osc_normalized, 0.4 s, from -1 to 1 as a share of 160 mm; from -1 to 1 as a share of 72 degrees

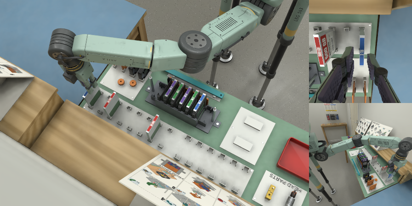R 686 -449 135, -1 1 -100, -14 -99 -1, 24. Base. Camera 1029 35 1146, -33 -22 -92, -39 92 -9

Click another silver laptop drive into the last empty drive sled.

[0.011, -0.017, -0.030, 0.000, 0.000, 0.000, 0.60, 0.000, 0.000, 0.000]
